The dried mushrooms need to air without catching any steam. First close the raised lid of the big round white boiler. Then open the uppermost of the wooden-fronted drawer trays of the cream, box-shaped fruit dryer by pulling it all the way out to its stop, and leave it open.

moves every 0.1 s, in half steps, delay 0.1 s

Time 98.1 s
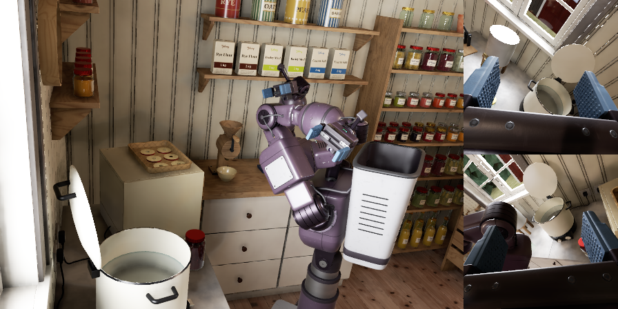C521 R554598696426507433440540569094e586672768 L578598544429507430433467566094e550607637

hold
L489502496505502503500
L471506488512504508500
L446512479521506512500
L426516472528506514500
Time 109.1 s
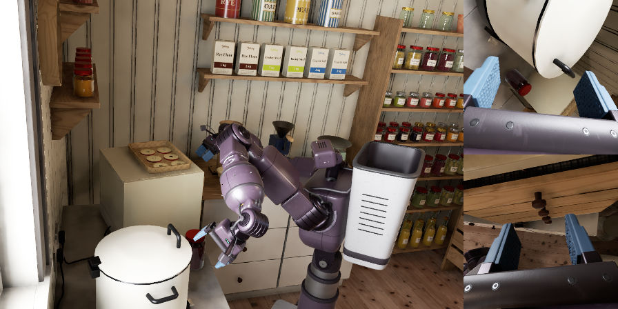C521 R482697734439568460446501584057e585709763 L504683524436573523431432524094e516619593

hold
hold
R492516494500500500494e496514491
R485534487500502500486
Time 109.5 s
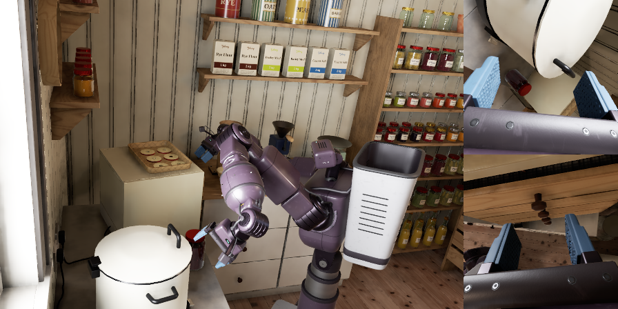C521 R481697733438568461446500584057e585709762 L504683524436573523431432524094e516619593

R475550479
R468552476500502500492
R470544476500502500500
R475532481
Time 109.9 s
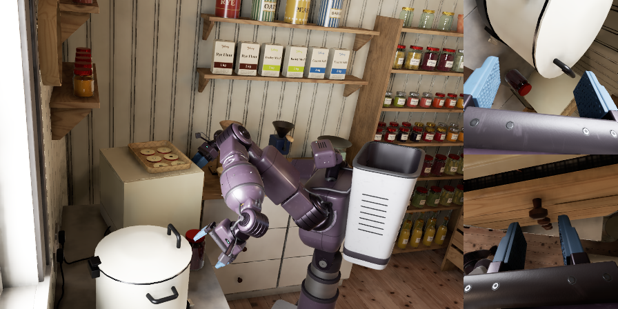C521 R476707729438569461447500585043e582714758 L504683524436573523431432524094e516619593

R483518489
R490510494
R496504499500502502500
hold
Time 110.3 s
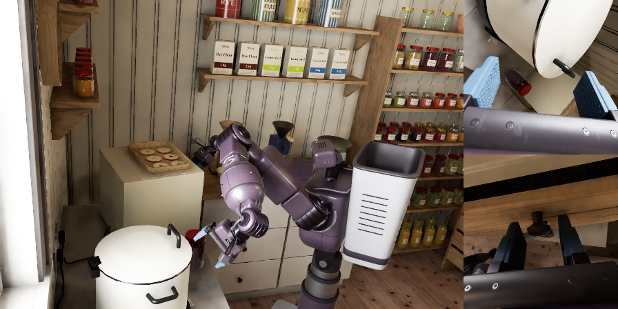C521 R473711727438568462448500585043e581715756 L504683524436573523431432524094e516619593

R500500500
R500498500500500500460
R500500500500500500460
R500500500500500500460
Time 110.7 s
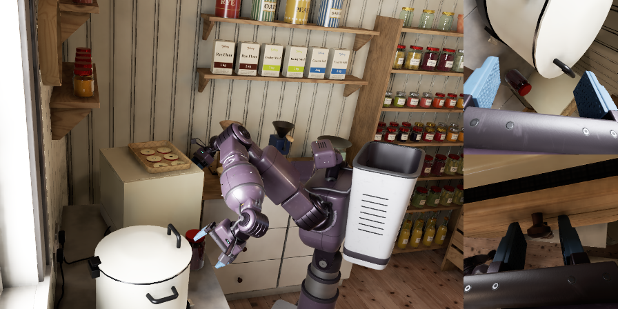C521 R473711727437568462448500586039e581715756 L504683524436573523431432524094e516619593

R500500500500500500462
hold
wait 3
R512500506
R526500515
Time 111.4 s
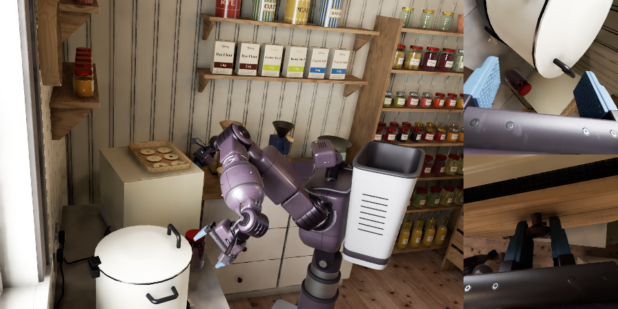C521 R474711728437568462448500586024e581715757 L504683524436573523431432524094e516619593

R545500527
R557500534
R566500540
R571500543e561520535
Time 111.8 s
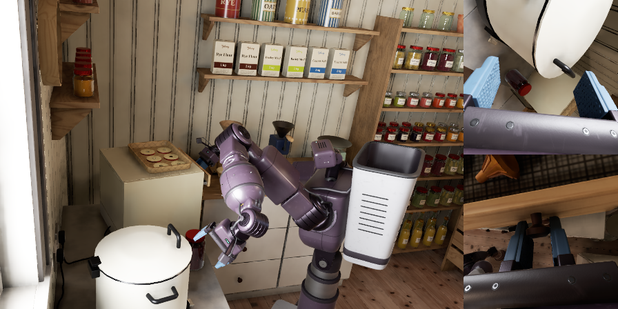C521 R484711734437568463448499586024e591718764 L504683524436573523431432524094e516619593

R576500544e565520533
R576500544
R576498544
R576498546
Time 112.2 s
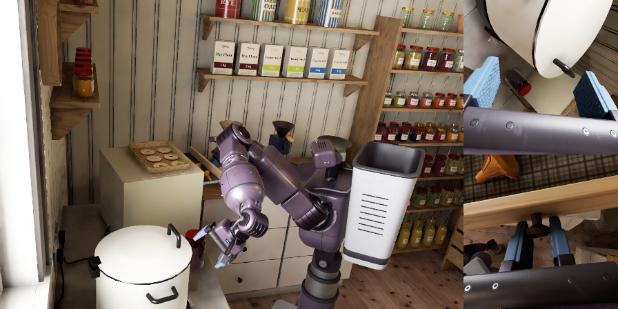C521 R500711744437568463448499586024e605721771 L504683524436573523431432524094e516619593

R576498546
R572498545
R560498538
R545498529
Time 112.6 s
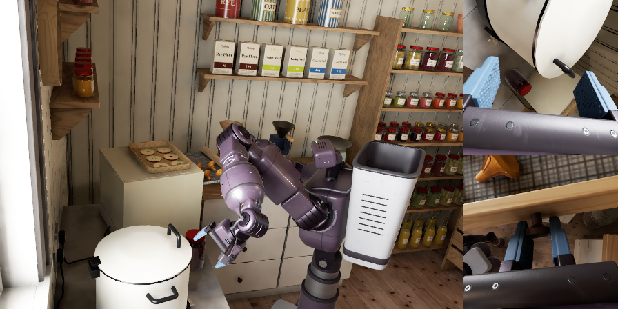C521 R513711751437568463448499586024e620722776 L504683524436573523431432524094e516619593

R533498521
R524498517
R517498513e513504501
R512498510
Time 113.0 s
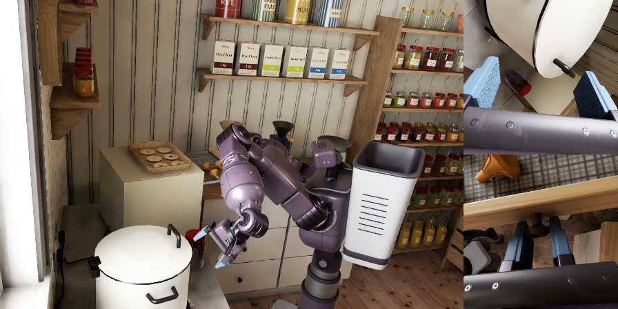C521 R520711755437568462448499586024e625722777 L504683524436573523431432524094e516619593

R510498508
hold
hold
R510498508500500498516
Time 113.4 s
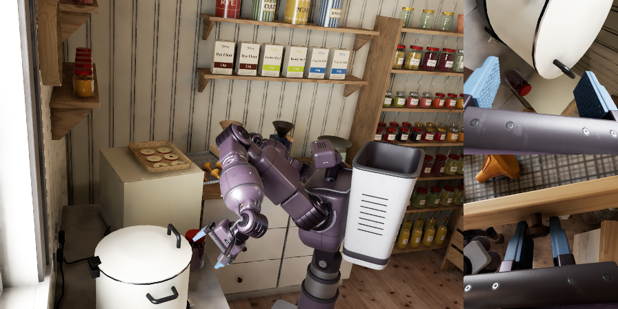C521 R520711755437568463448499586024e625722777 L503684524436573523431432524094e516619593

hold
hold
hold
hold
hold
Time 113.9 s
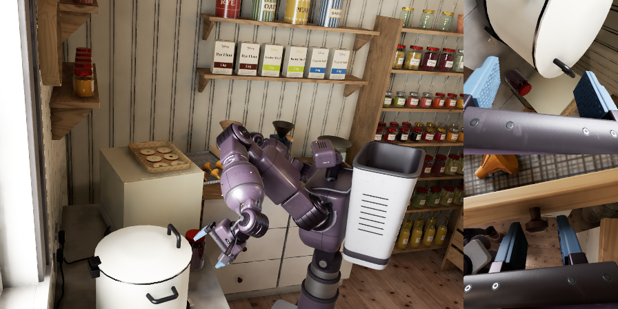C521 R522710757437568463448500586040e626722778 L504683524436573523431432524094e516619593

R505496503500498500540
R526488515500500500540
R543474525500500500540
R547460528
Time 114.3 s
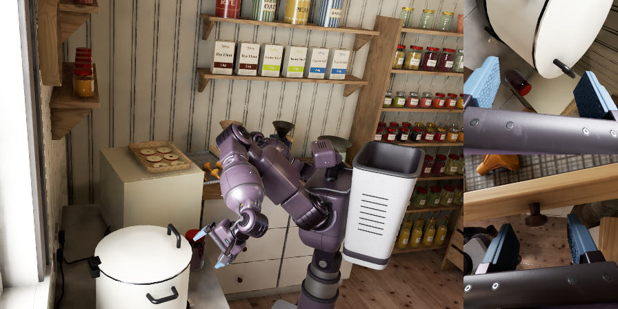C521 R526708759438568462448500586080e630721779 L504683524436573523431432524094e516619593

R545450529
R545450527
R540456524
R531468518
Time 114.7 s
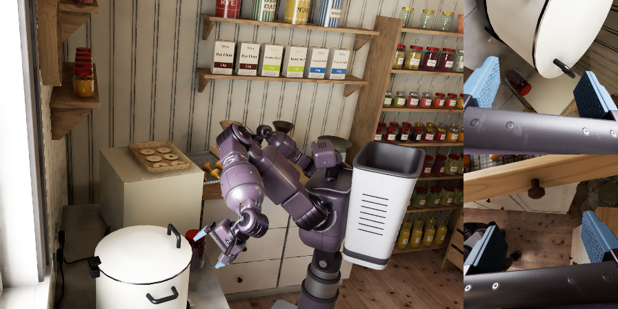C521 R535698765438568462448500585094e637715782 L504683524436573523431432524094e516619593

R517482511
hold
hold
hold
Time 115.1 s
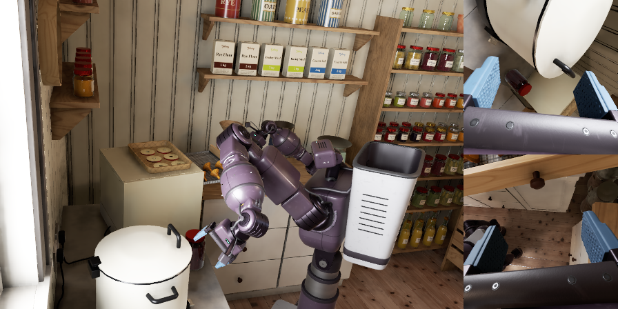C521 R538696766438569462448500585094e638713783 L504683524436573523431432524094e516619593

hold
hold
hold
hold
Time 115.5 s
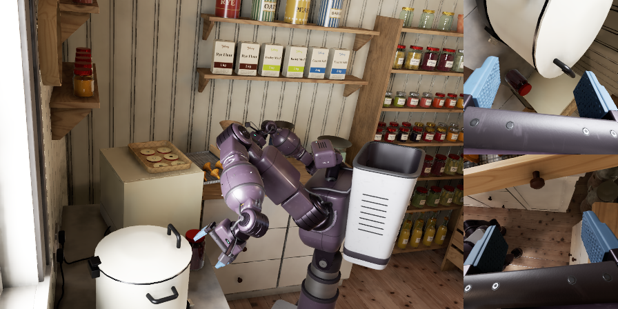C521 R538696766438569462448500585094e638713783 L504683524436573523431432524094e516619593

hold
hold
hold
hold
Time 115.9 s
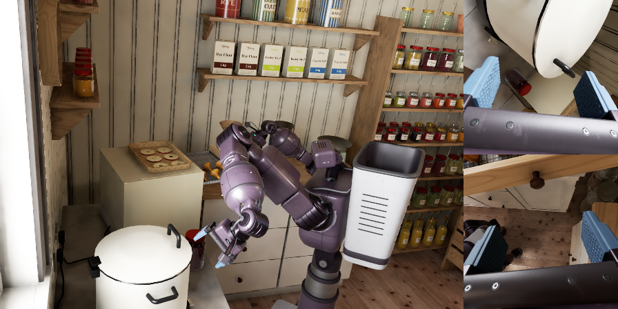C521 R538696766438569462448500585094e638713783 L504683524436573523431432524094e516619593

done
